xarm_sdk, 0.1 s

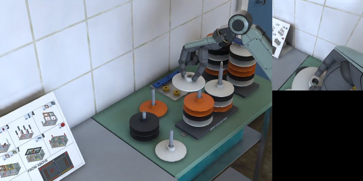R 437 267 303, -12 36 -93, 95 32 1, 14, tips 20 32 148, 21 76 150, 8 54 76, -13 51 68. Base. Camera -613 1113 1213, 70 -41 -59, -53 -85 -3
arm.set_servo_cartesian([436.9, 267.3, 303.4, 179.7, -22.2, 108.9])
arm.set_gripper_position(102)
arm.move_thumb(20.1, 32.1, 148.3)
arm.move_index(20.8, 76.2, 149.7)
arm.move_middle(8.3, 54.0, 76.1)
arm.move_ring(-13.5, 51.3, 67.8)
base.move(0.0, 0.0, 0.0)

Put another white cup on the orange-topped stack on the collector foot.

arm.set_servo_cartesian([455.0, 225.3, 311.3, 180.0, -21.9, 108.8])
arm.set_gripper_position(0)
arm.move_thumb(20.8, 44.6, 145.2)
arm.move_index(22.7, 65.5, 146.7)
arm.move_middle(8.3, 53.3, 76.5)
arm.move_ring(-13.5, 50.5, 68.3)
